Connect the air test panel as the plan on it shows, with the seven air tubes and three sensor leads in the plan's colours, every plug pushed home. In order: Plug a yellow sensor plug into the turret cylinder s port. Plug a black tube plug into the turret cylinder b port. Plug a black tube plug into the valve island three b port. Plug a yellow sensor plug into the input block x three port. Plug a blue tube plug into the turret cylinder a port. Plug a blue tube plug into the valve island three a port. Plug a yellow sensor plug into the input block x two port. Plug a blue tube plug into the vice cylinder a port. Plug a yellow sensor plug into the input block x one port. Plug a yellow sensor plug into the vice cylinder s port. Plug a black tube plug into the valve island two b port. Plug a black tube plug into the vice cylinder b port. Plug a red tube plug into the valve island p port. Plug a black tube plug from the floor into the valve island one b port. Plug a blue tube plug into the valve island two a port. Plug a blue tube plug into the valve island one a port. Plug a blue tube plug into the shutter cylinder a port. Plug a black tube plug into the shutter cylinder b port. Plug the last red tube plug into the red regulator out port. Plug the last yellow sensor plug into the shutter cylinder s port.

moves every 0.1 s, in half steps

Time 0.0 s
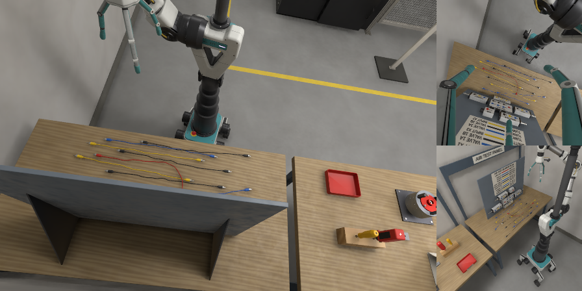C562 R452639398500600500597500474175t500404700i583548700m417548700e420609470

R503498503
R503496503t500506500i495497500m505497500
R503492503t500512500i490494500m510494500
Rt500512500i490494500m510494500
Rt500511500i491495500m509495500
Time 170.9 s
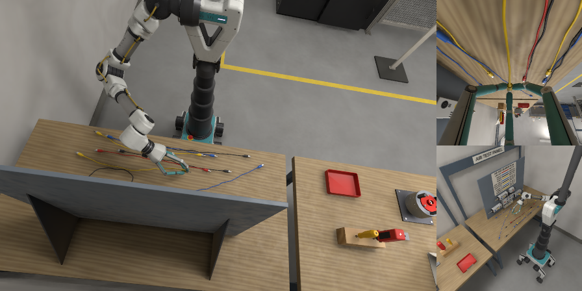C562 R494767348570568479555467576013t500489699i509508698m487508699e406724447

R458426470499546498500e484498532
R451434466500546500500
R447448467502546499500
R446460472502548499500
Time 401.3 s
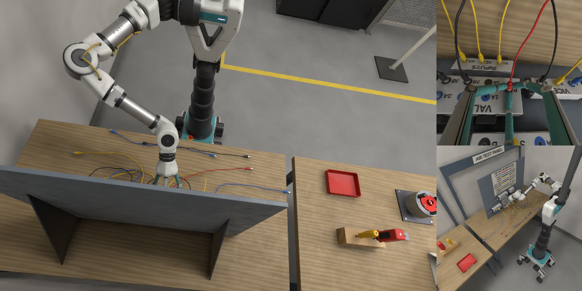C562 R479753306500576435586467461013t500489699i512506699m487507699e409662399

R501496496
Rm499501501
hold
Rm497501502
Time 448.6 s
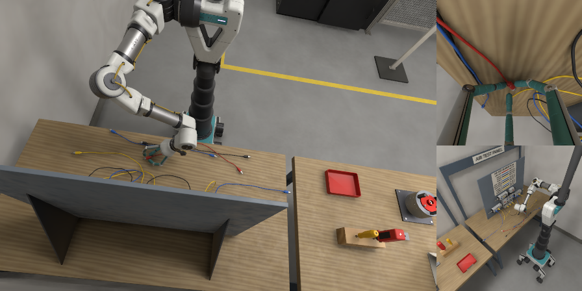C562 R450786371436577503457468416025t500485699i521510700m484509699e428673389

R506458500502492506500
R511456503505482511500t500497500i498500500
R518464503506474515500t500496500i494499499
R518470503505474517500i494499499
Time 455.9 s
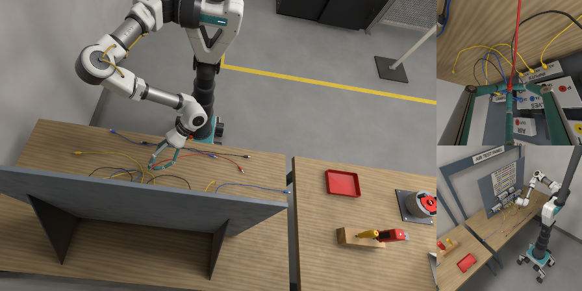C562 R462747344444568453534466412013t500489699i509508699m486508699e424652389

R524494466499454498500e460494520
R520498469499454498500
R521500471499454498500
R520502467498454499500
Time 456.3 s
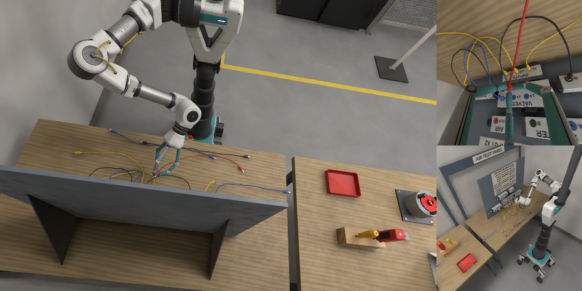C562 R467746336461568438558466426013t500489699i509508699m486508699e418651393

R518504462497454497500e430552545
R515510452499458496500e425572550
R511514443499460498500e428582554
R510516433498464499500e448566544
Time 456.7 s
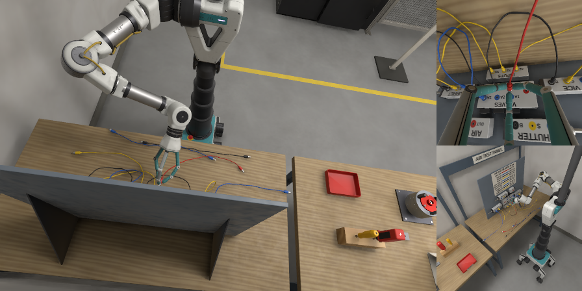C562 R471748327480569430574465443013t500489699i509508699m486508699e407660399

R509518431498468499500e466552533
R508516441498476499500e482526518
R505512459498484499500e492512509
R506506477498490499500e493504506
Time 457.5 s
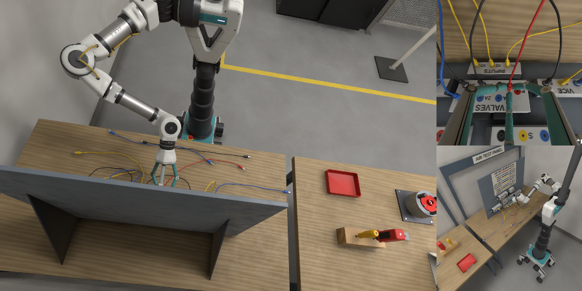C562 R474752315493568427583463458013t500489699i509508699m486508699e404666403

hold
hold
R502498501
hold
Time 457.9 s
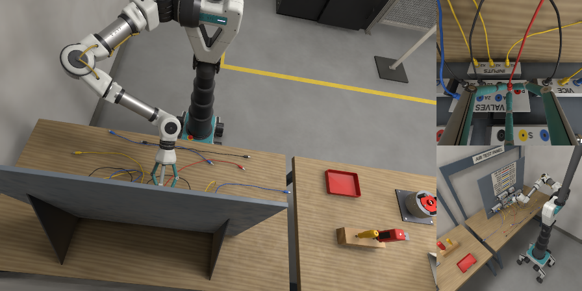C562 R474752315493568427583463458013t500489699i509508699m486508699e404666403

hold
hold
hold
hold
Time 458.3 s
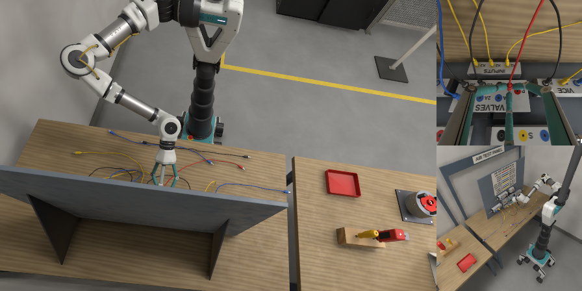C562 R474752315493568427583463458013t500489699i509508699m486508699e404666403

hold
hold
R504498501
R517500493502500499500
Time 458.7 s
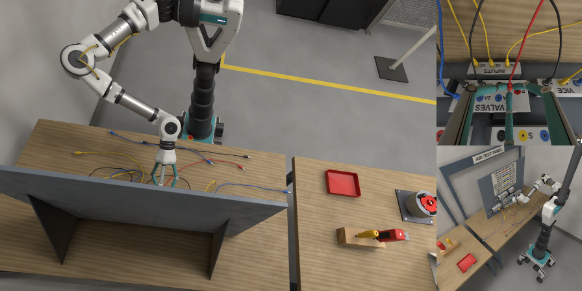C562 R474752315493568427583463458013t500489699i509508699m486508699e404666403

R529502484
R534502474504502501500
R529502471
R518500474
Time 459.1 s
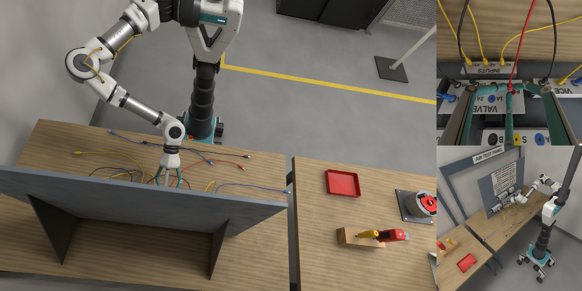C562 R478753311492569428583464457013t500489699i509508699m486508699e409667399

R509498479500500500500
R502498485
R501496487
R502496491
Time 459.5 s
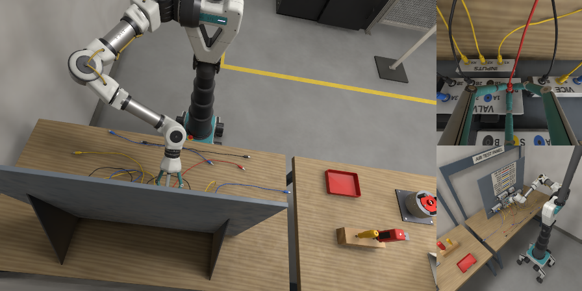C562 R479753307492569428583464456013t500489699i510508699m486508699e410667398

R502494491
hold
R503496495
hold
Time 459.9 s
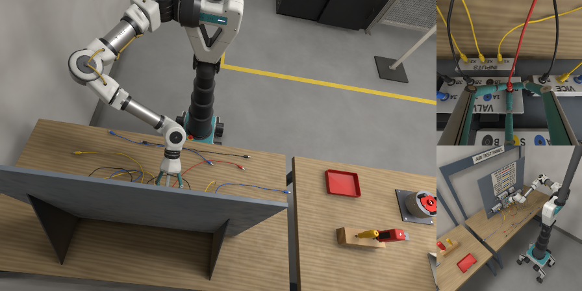C562 R479753306492569428582464456014t500489699i511507699m486508699e411667398

hold
hold
hold
hold
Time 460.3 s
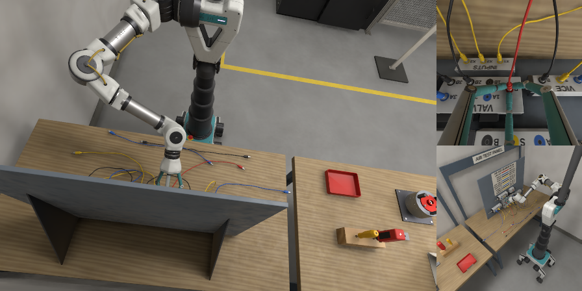C562 R479753306492569428582464456014t500489699i511506699m486508699e411667398

hold
hold
hold
hold
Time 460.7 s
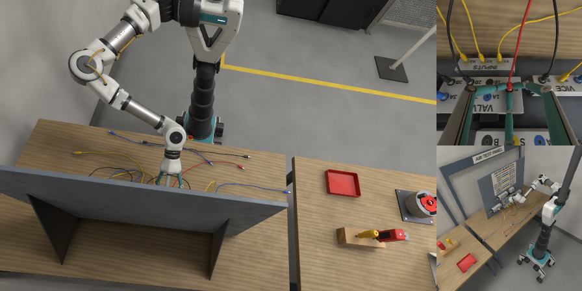C562 R479753306492569428582464456014t500489699i511506699m486508699e411667398

hold
hold
hold
hold
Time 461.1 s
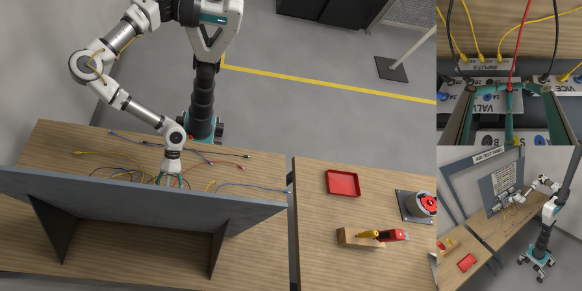C562 R479753306492569428582464456014t500489699i511506699m486508699e411667398

hold
hold
hold
hold
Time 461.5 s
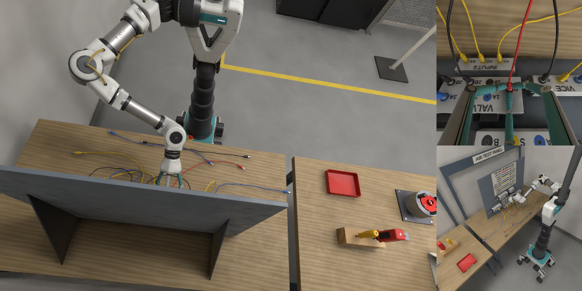C562 R479753306492569428582464456014t500489699i511506699m486508699e411667398

hold
hold
hold
Rt500507498i494492497
Rt500502499i498497499
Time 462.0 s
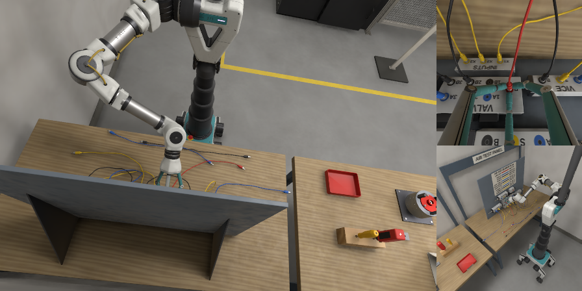C562 R479753306492569428582464456014t500488699i511506699m486508699e411667398

Rt500499500i501500500
Rt500499500i501501500m499501500
Rt500499500i501501500m498501500
Rt500498500i501501500m497502500
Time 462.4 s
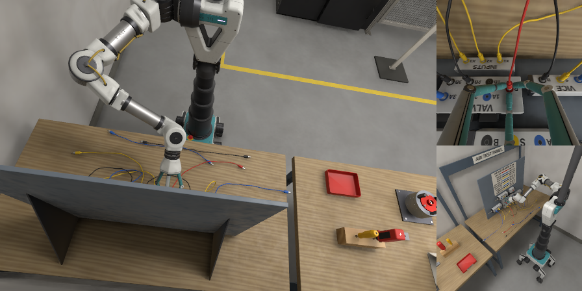C562 R479753306492569428583464456017t500487700i513508699m486508699e411667397

Rt500496500i503502500m496502500
Ri502501500
hold
hold
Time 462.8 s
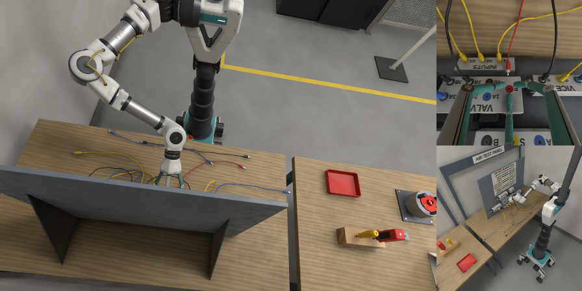C562 R479753306492569428583464457023t500482700i515509699m484509699e411667397

Rm497502501
R501500504494500502500
R502504506488500501500m496502501
R501508512478500502500
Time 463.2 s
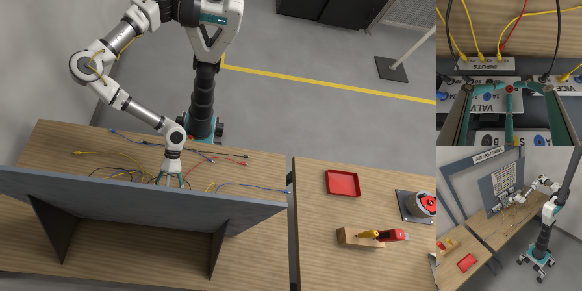C562 R479753306492568427583464457024t500482700i515509699m483510699e411668398

R502512516470500502500e494548514
R504514520462498505500t500499500m499500500e498556515
R504516520457498504500t500498500i501500500m503499500e502560514
R504516520457498504500e505568517
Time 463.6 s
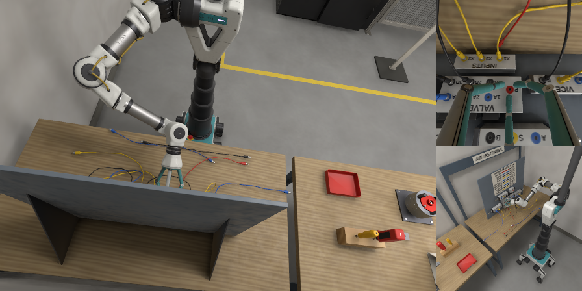C562 R479754308491554416584458464026t500482700i515509699m480511700e410677400

R505516519459498503500m503499500e505578524
R505514517464500504500e504578528
R504512515470500502500e505566524
R503506512478500502500
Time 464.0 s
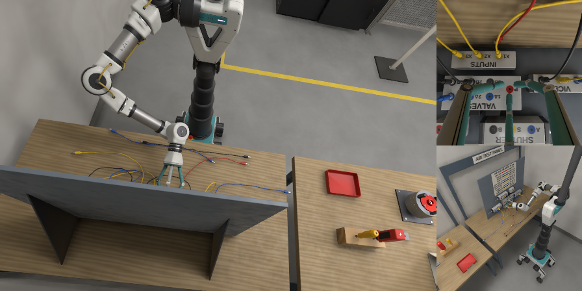C562 R479756310491533406585453475025t500480700i516509699m483510700e412689404

R502504508484500502500i501501501
hold
hold
hold
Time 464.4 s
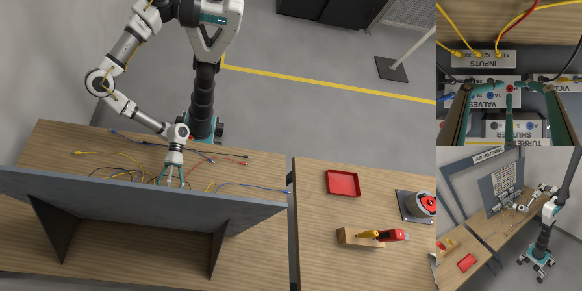C562 R479756311490525404585452479026t500480700i517510700m483510700e413693404

hold
Rt500510500i490494499m510494500
Rt500514498i482490494m517490494
Rt500515497i483490493m517490493
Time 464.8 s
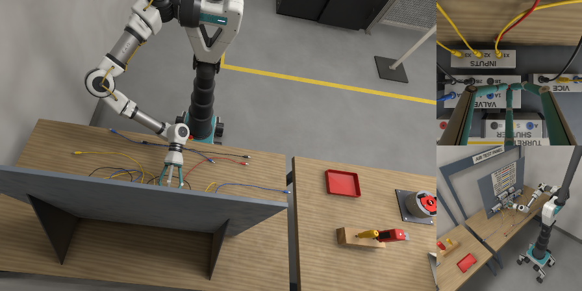C562 R479756311490525404585452479000t500492699i505502697m495502697e413693404

Rt500513496i488493494m512493494
hold
hold
Rm509495496
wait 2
Rt500489501i509506503m490506503
R501494504t500486501i512507503m488507503
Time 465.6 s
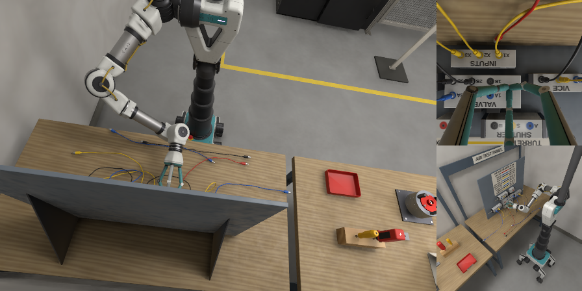C562 R479756310490525404585452479000t500493698i505503697m494503697e413693404

R503482510
R503464518502500499500
R505448526512500499500
R504438530524500497500e464444504
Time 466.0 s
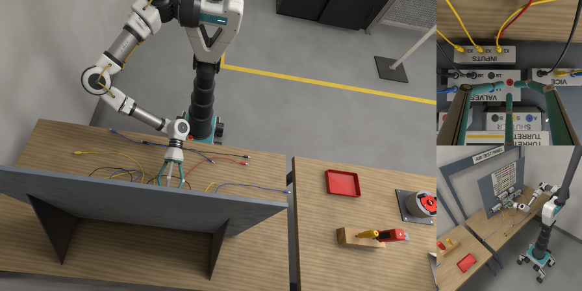C562 R479751313491529405585452477025t500481699i516509699m484509699e410690405

R505440532534500496500
R511444532541496497500
R523456537541488499500
R537464542539480499500
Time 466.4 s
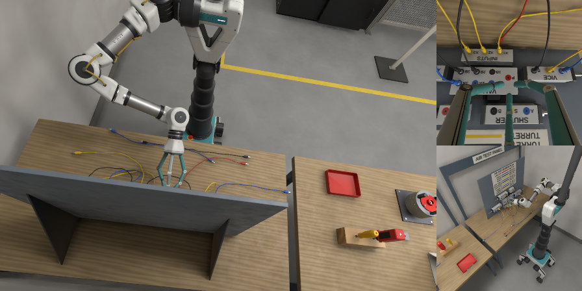C562 R481743319495550413585457470025t500481699i516509699m484509699e404679405

R552480545529470500500e477452507
R563494547519462501500e481464507
R569504547511458501500e484478509
R571508546507454502500e486486510
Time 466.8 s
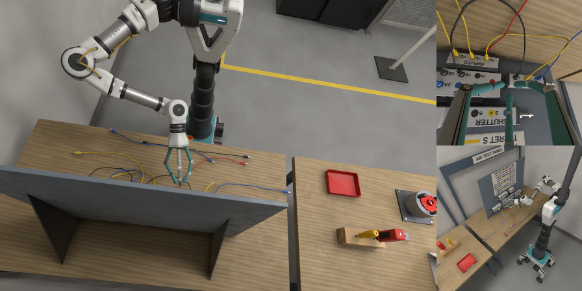C562 R493743328512559420590460485025t500481699i516509699m484509699e401672406

R573510544505454503500e490490507
R575512543503454503500e493492504
R574512541502454501500e496490501
R574512541502452501500
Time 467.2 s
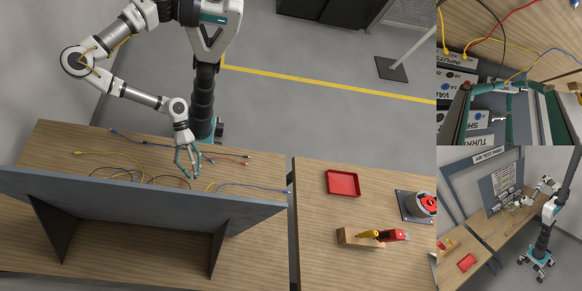C562 R505745334530561427592462506025t500481699i516509699m484509699e401671406

R574512541503452503500
R574512541503454503500
R574512541503454503500
R576512541503454503500
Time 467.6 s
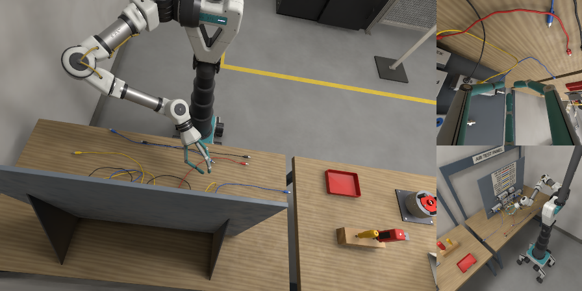C562 R519748342547563438588463530025t500481699i516509699m484509699e403669404

R576510539503454503500
R576512541503454503500
R576512539503454503500e537472469
R576512539501452504500
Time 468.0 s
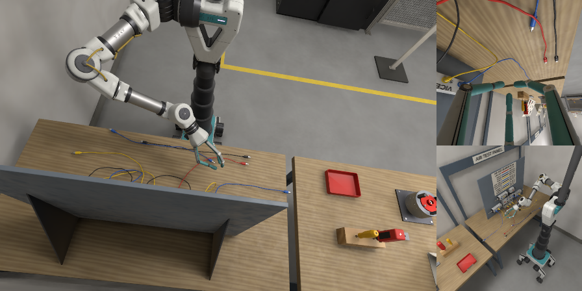C562 R534751351562565456575465555025t500481699i516509699m484509699e408666399

R578514540501452504500
R580520542501454504500
R587532544502456506500
R592548547499458504500
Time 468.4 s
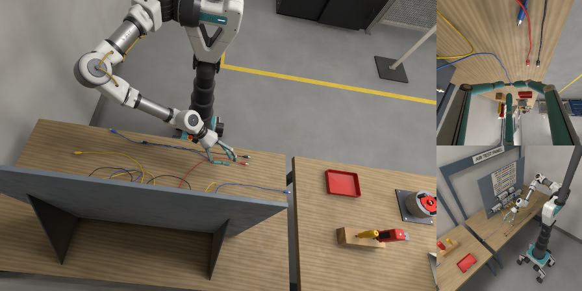C562 R549755359570567475559466574025t500481699i516509699m484509699e419662392

R592566547499462504500
R583580545501470502500
R569582539501482502500
R555576532501490502500
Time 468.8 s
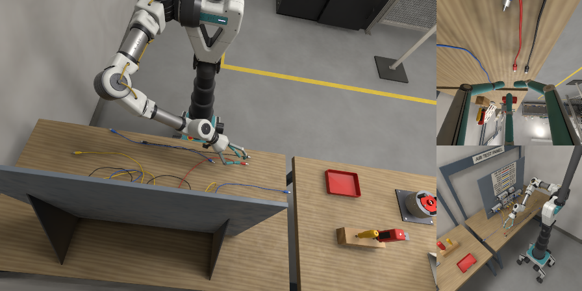C562 R561767366572568486547467582025t500481699i516509699m484509699e433671387

R538558523
R525540514
R513522509
hold
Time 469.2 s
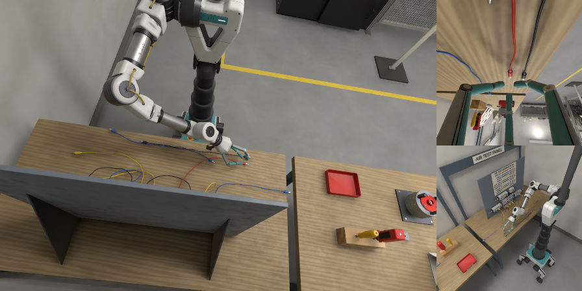C562 R567776369572568488545467583025t500481699i516509699m484509699e438679387

R503502503
hold
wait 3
R509512502500498500500
R516528499t500507498i491495497m509495497
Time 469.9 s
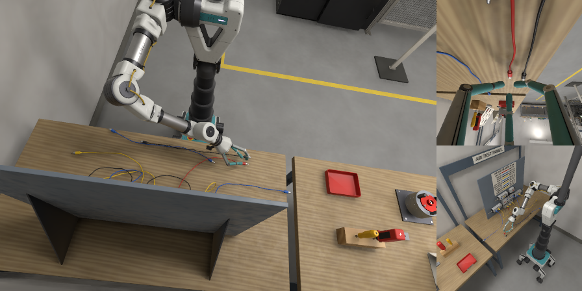C562 R567777369572568488545467583025t500481699i516509699m484509699e438680387

R523546500500496500500t500501500i499499500m501499500
R522552498t500503499i495497499m505497499
R515546500t500512496i485491494m515491494
R509534502t500500501i499500500m501500500
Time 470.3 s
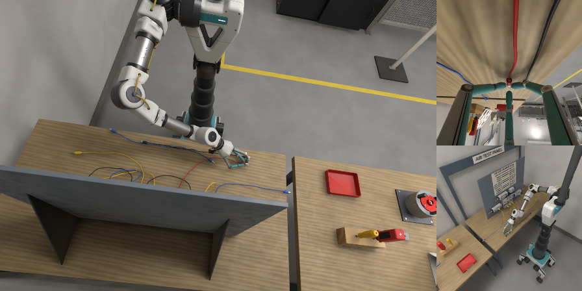C562 R570785369572568490544467584005t500489697i507504696m493504696e442687388

R502520501t500505499i493496498m506496498
R501514502500500500500t500492504i511504505m492506504
Rt500493503i511503504
R501508504t500491504i512502504
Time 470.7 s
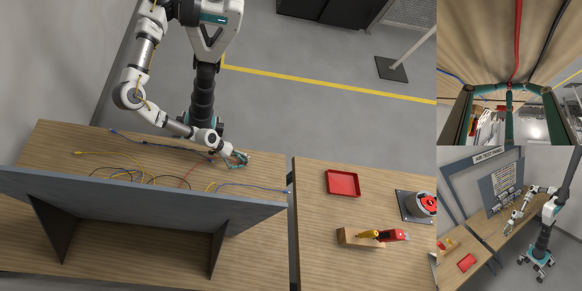C562 R570787368573568489543467584011t500486699i509508699m491505698e442689389

Ri506501501
Ri507501501
hold
Rt500495501
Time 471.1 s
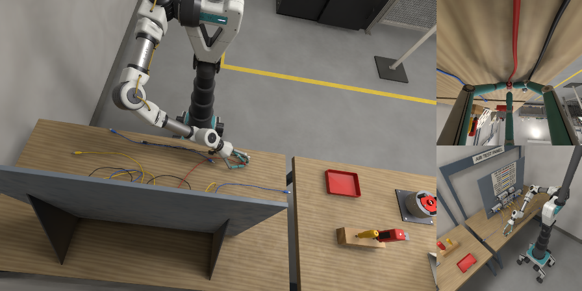C562 R570787369573568489543467584018t500485700i513509699m487508700e442689389

hold
hold
hold
Ri506500502
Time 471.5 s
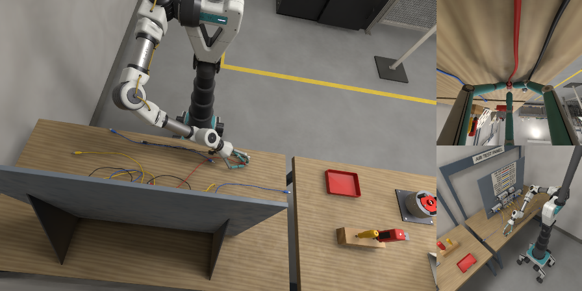C562 R570787369573568489543467584018t500485699i513508699m487508700e442689389

hold
Ri507500502
hold
Rt500495502
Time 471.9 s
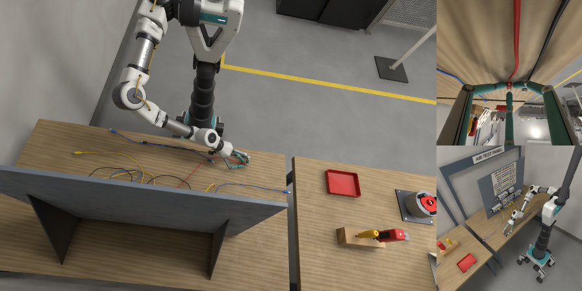C562 R570787369573568489543467584018t500484699i513508699m487508700e442689389

Rt500495501
hold
hold
hold
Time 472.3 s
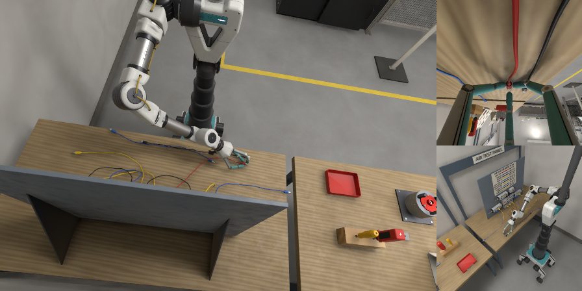C562 R570787369573568489543467584018t500484699i513508699m487508700e442689389

hold
Rt500501501i499499501
Rt500514497i483490493
hold
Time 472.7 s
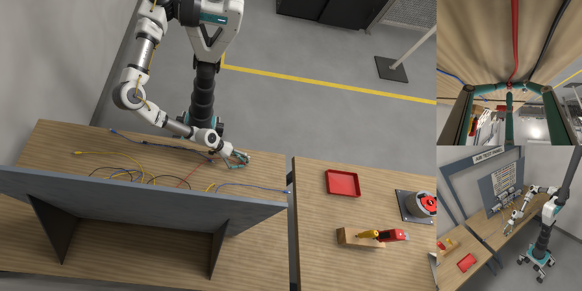C562 R570787368573568489543467584014t500488699i510507699m487508700e442689389

Rt500508498i487491494
Rt500506499i493487496
Ri497486497
Ri498487497
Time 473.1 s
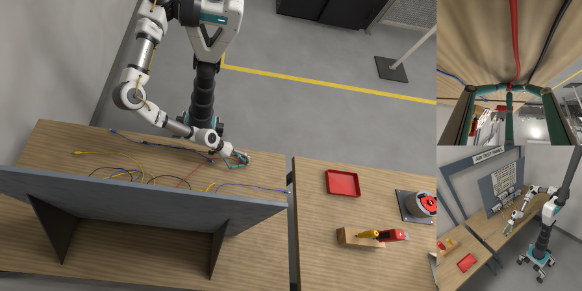C562 R570787369573568489543467584012t500488700i506508697m486508700e442690389

Rt500508498i497488497
hold
hold
hold
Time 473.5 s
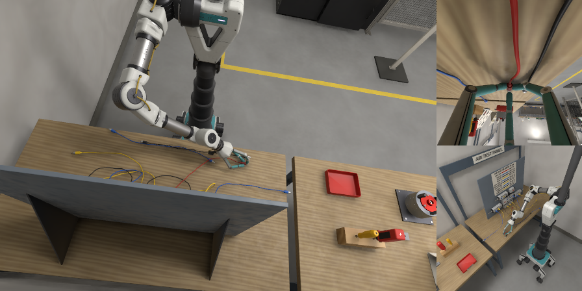C562 R570787368573568489543467584013t500489700i508508698m486508700e442690389

hold
hold
hold
hold
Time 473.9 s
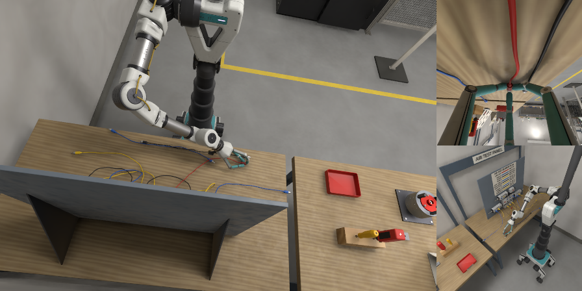C562 R570787368573568489543467584013t500489700i508508698m486508700e442690389

hold
hold
hold
hold
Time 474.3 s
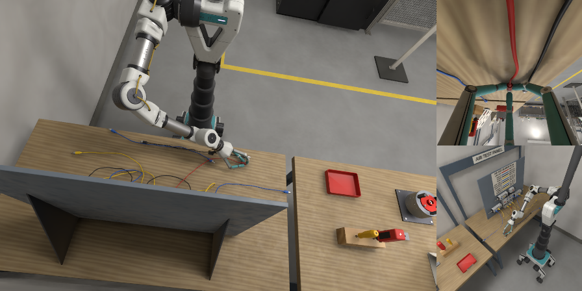C562 R570787368573568489543467584013t500489700i508508698m486508700e442690389

hold
hold
hold
hold
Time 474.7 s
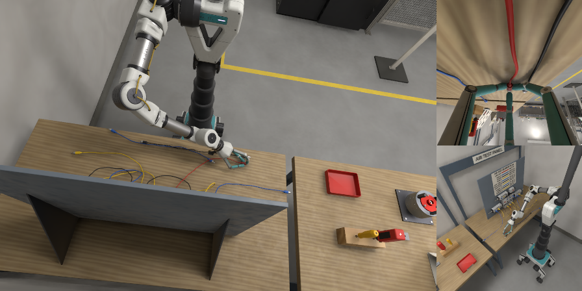C562 R570787368573568489543467584013t500489700i508508698m486508700e442690389

hold
hold
hold
hold
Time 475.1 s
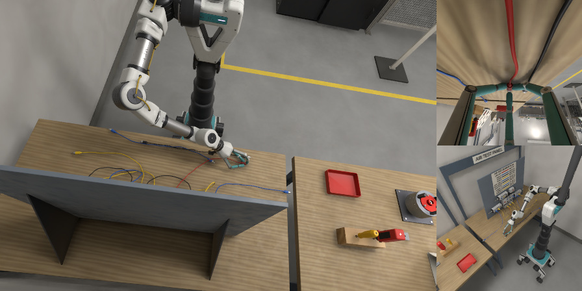C562 R570787368573568489543467584013t500489700i508508698m486508700e442690389

hold
hold
hold
Re493512506
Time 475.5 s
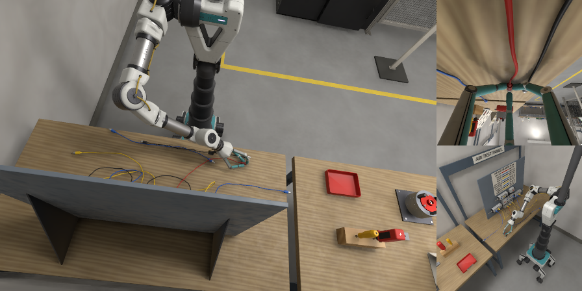C562 R570787368573568489543467584013t500489700i508508698m486508700e442690389

hold
R502502501e485522513
Re482530518
Re479536523
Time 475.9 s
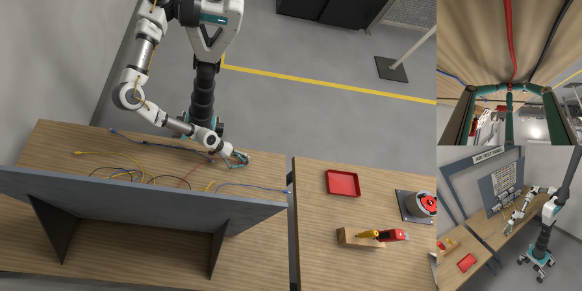C562 R570787368573568489543467584013t500489699i508508698m486508700e441693391

Re480538524
Re480542526
Re480548531
Re481554537
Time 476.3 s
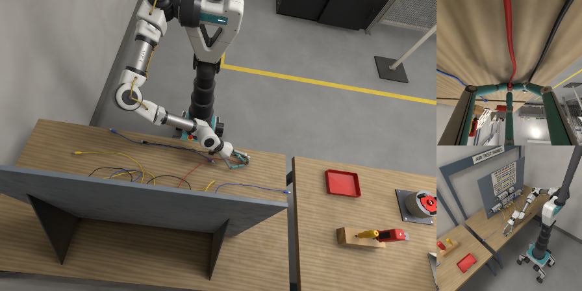C562 R570787368573568489543467584013t500489700i508508698m486508700e437699395

Re482560545
Re485566550
Re489572557
Re493576562
